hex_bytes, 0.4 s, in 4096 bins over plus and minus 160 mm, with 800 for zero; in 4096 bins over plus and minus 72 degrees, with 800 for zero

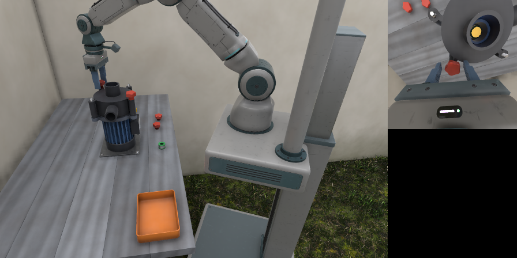R -368 382 963, 0 100 -1, -8 -1 -100, 54. Base. Camera 1401, 1 52 85, 100 -2 0

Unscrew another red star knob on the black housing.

7EE80B806800804804C16800800800
